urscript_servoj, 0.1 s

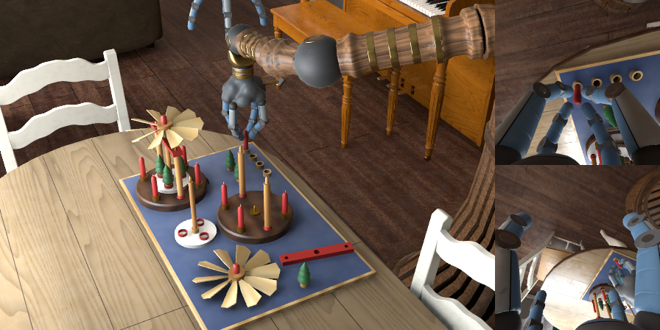R joints 67 84 -82 94 85 -98 -64, 685 -493 310, 0 0 -100, 0 100 0, 195, tips 0 -110 179, 109 0 179, 0 109 179, -109 0 179. L joints -7 77 -99 66 81 -77 40, 656 -228 84, 0 0 -100, -82 57 0, 27, tips 0 22 179, 23 0 179, 0 -24 179, -24 0 179. Torso joints 342. Camera 733 1381 1055, -4 -83 -56, -100 7 -3
servoj([1.1645, 1.4738, -1.4293, 1.6389, 1.4792, -1.7162, -1.1106]) # right
rq_move(0) # right
set_thumb([0.000, -0.110, 0.179]) # right
set_index([0.109, 0.000, 0.179]) # right
set_middle([0.000, 0.109, 0.179]) # right
set_ring([-0.109, 0.000, 0.179]) # right
servoj([-0.1144, 1.3421, -1.7247, 1.1581, 1.4131, -1.3388, 0.7049]) # left
rq_move(220) # left
set_thumb([0.000, 0.022, 0.179]) # left
set_index([0.023, 0.000, 0.179]) # left
set_middle([0.000, -0.024, 0.179]) # left
set_ring([-0.024, 0.000, 0.179]) # left
set_torso([0.342])

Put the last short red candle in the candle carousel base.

servoj([-0.1125, 1.3396, -1.7261, 1.1598, 1.4091, -1.3359, 0.7053]) # left
rq_move(235) # left
set_thumb([0.000, 0.016, 0.179]) # left
set_index([0.017, 0.000, 0.179]) # left
set_middle([0.000, -0.018, 0.179]) # left
set_ring([-0.020, 0.000, 0.178]) # left
